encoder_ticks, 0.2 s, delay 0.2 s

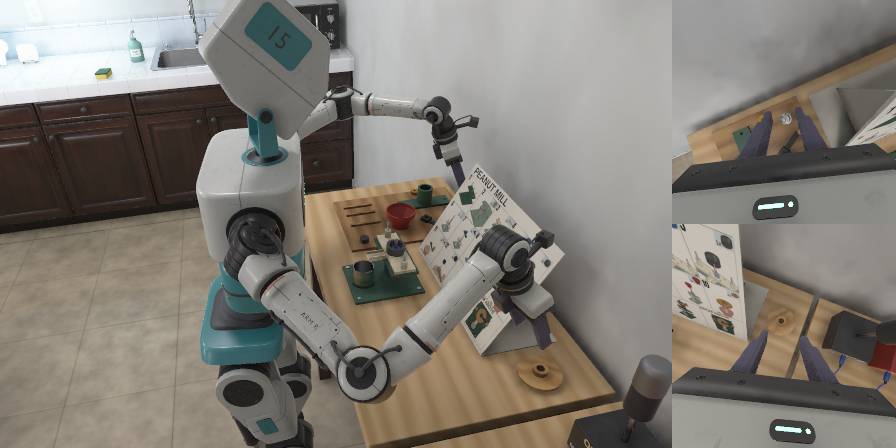R joints 62 51 -33 93 -112 99 6, 573 -333 181, 39 16 -91, 36 -93 0, 60. L joints 94 49 -88 85 -98 76 30, 615 287 142, 37 -5 -93, -13 -99 0, 44. Torso joints 392. Base. Camera 171 -1033 924, 4 83 -56, 100 -7 -3
2751,2625,1673,3107,779,3173,2112,60,3121,2604,1046,3021,927,2917,2391,44,392,0,0,2048

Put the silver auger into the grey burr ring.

2754,2624,1673,3106,780,3175,2112,60,3093,2607,1022,3027,910,2872,2402,4,390,0,0,2048
